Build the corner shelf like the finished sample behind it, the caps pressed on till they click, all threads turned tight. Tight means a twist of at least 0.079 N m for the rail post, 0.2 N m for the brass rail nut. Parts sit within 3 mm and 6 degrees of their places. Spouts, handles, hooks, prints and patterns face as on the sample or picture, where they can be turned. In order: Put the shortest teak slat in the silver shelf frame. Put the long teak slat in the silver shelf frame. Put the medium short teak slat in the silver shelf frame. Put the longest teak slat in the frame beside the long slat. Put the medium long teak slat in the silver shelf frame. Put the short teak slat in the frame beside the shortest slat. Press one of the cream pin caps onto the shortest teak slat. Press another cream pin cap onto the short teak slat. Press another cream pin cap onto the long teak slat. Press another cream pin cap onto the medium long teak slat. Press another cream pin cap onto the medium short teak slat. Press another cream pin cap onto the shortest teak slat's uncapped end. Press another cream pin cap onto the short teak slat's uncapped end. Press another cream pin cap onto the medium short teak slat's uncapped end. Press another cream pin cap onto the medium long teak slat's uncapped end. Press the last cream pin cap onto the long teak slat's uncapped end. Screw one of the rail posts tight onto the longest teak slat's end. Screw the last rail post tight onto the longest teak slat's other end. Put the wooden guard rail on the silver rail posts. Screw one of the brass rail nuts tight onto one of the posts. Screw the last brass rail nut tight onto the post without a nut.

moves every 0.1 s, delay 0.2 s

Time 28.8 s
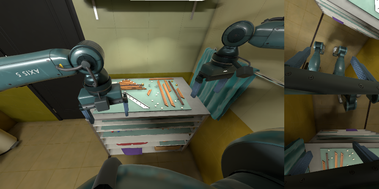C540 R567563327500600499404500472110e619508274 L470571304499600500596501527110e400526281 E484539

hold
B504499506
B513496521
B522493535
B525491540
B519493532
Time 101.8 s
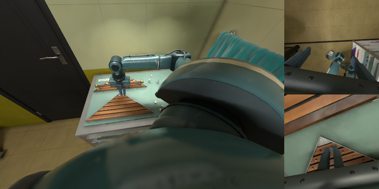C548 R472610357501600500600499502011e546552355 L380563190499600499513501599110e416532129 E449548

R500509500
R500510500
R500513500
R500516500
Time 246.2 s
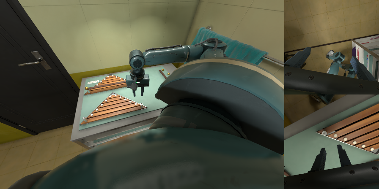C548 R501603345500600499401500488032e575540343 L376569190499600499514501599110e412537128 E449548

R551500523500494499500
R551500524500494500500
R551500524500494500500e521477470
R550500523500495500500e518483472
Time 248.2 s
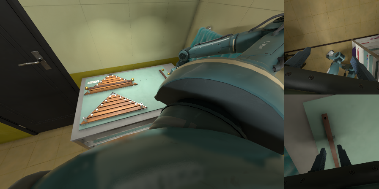C548 R559613378499600500405499469032e593522323 L376569190499600499514501599110e412537128 E449548

R488506533
R492512522
R497517511
R500515503
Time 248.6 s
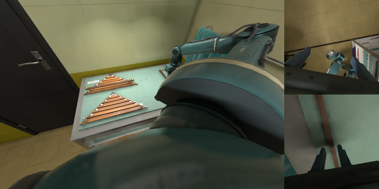C548 R554616392499600499405499469032e587530333 L376569190499600499514501599110e412537128 E449548

R500509501
R500504500
hold
hold
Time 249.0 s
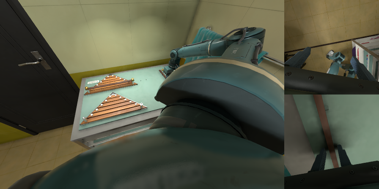C548 R554621393499600500405499469032e585532334 L376569190499600499514501599110e412537128 E449548

R500500500500500500468
hold
hold
hold
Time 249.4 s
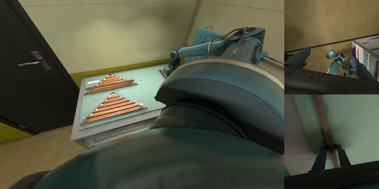C548 R554621393499600500405499469021e585532334 L376569190499600499514501599110e412537128 E449548

hold
hold
hold
hold
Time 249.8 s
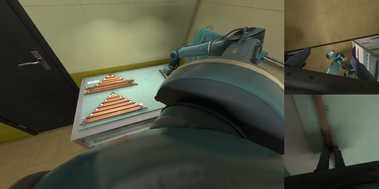C548 R554621393499600500405499469014e585532334 L376569190499600499514501599110e412537128 E449548

R500492500
R499481499
R493469495500498500500
R485462489500496500500e510492488
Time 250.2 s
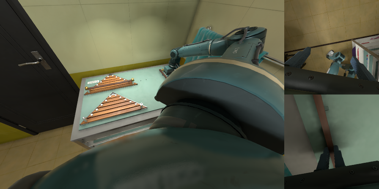C548 R554617392499600500405499469014e586531333 L376569190499600499514501599110e412537128 E449548

R474469479500492500500e508497491
R464481471500487500500
R460492468499484500500
R461498469499483500500
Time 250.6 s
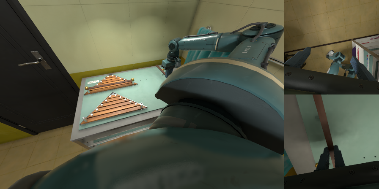C548 R542604384499600500410499457014e589528330 L376569190499600499514501599110e412537128 E449548

R462501470500481501500
R464501472500481501500
R466500473499482500500
R467500474499482500500
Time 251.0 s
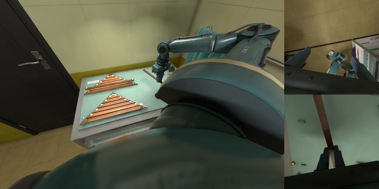C548 R526604371499600500425499434014e587530332 L376569190499600499514501599110e412537128 E449548

R468500475500482500500
R469500476500481500500
R469500476500481500500
R469500476500482500500
